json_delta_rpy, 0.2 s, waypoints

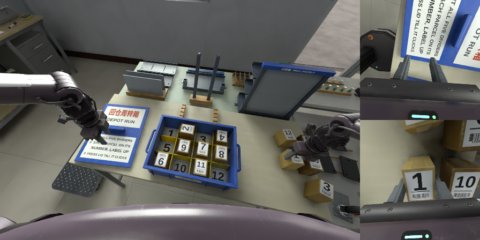R 380 -541 855, 0 0 -100, -14 -99 0, 55. L 433 323 963, 0 0 -100, 100 0 0, 40. Base. Head 0 54. Camera 128 -1 1513, 58 0 -81, 0 -100 0

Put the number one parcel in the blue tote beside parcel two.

{"right": {"position": {"x": 1.2, "y": 4.0, "z": 23.7}, "grip": 0.45}, "left": {"position": {"x": 0.0, "y": 0.1, "z": 0.0}}}
